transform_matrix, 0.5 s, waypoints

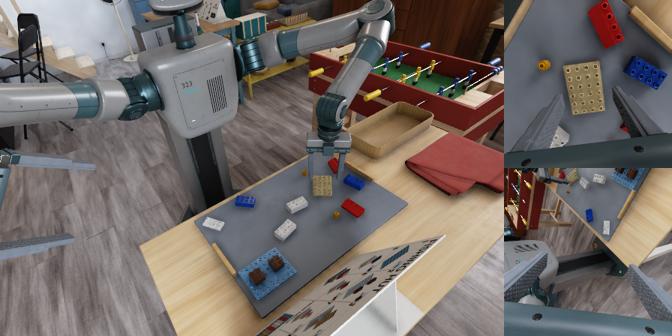R 510 -444 386, -33 66 -68, 23 -64 -74, 128. L 511 200 60, 0 0 -100, 70 72 0, 77. Camera 989 -353 732, -66 38 -65, 57 82 -10
right matrix: 0.915 0.234 -0.328 0.510 0.400 -0.635 0.661 -0.444 -0.054 -0.736 -0.675 0.386; gripper: 0.128
left matrix: -0.718 0.696 0.000 0.511 0.696 0.718 -0.001 0.200 0.000 0.000 -1.000 0.060; gripper: 0.077

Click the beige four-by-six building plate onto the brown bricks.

right matrix: 0.915 0.235 -0.327 0.510 0.399 -0.637 0.659 -0.444 -0.053 -0.734 -0.677 0.386
left matrix: -0.710 0.704 0.001 0.506 0.704 0.710 0.000 0.199 0.000 0.001 -1.000 0.026
